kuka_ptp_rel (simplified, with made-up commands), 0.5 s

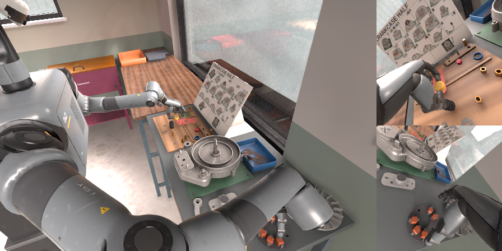R joints 59 72 -73 82 118 -44 -50, 620 -326 102, 0 -2 -100, 56 83 -2, 96, tips 17 -13 122, 29 106 123, 6 107 125, -13 40 66. L joints -7 48 -9 114 28 -62 29, 517 373 73, -1 1 -100, -100 -7 1, 11, tips 17 -27 107, 26 -65 109, 6 -44 65, -13 -41 58. Torso joints 762. Base. Camera 286 -575 702, 24 78 -58, 93 -35 -8

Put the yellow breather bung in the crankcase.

R: PTP_REL {A1 -0.01, A2 0.03, A3 0.00, A4 0.05, A5 0.00, A6 0.02, A7 0.01}
L: PTP_REL {A1 5.10, A2 -10.41, A3 -12.72, A4 8.01, A5 -20.40, A6 -16.37, A7 18.32}
L: GRIP(7.4)
